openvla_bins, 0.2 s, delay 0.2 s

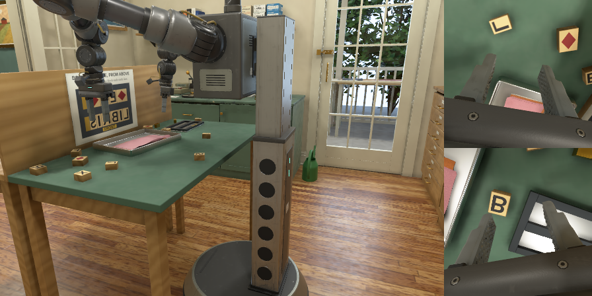R -305 -205 1650, -12 96 26, -18 -28 94, 57. L -429 -105 1102, 1 96 28, -92 -9 37, 51. Base. Camera 384, -1 -96 -28

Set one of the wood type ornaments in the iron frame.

128 128 128 128 128 128 131 128 128 128 128 128 128 117 128 128 128
